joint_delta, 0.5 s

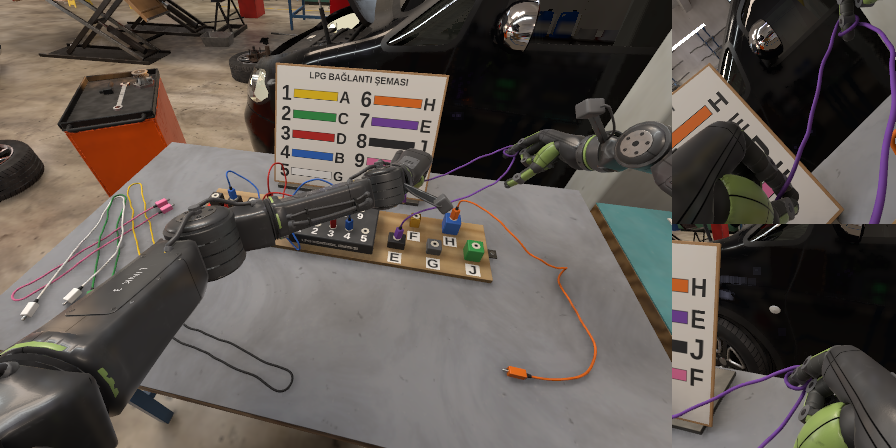R joints 85 43 -84 61 102 -38 25, 702 -229 1006, 13 58 -80, 99 -8 10, 54, tips 15 1 125, 14 95 125, 6 44 74, -10 40 66, -21 39 60. L joints 69 9 -77 66 11 -40 62, 702 -54 937, 50 -16 -85, -80 29 -53, 0, tips 13 -42 123, 17 -50 125, 7 -45 63, -10 -43 56, -22 -42 51. Torso joints 409. Base. Head 12 45. Camera 104 14 1380, 69 15 -71, 21 -98 0

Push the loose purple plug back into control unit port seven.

R630432361530341391631521t500487499i501514497m500500500r500500500l501500500 L503501500503504498498500t506472486i506529484m500500501r501500500l501501500 T497 B500500500 E500500
